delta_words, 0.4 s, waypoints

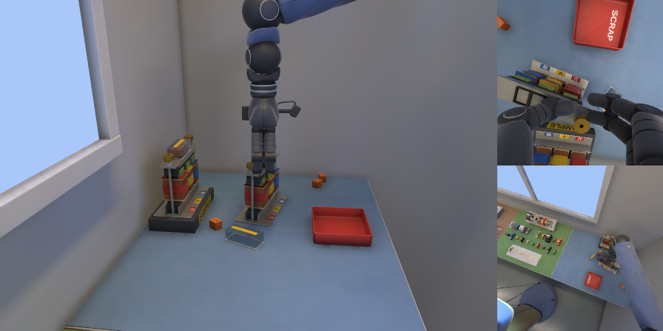R 32 329 895, 0 100 0, -4 0 -100, 18, tips 0 -20 158, 15 20 160, -15 22 160. Base. Camera 1322, 0 34 94, 100 1 0

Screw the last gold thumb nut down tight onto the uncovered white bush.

R left 32 away 4 tipaway 0 open 1t500498501i500500500m500497499 B500500500
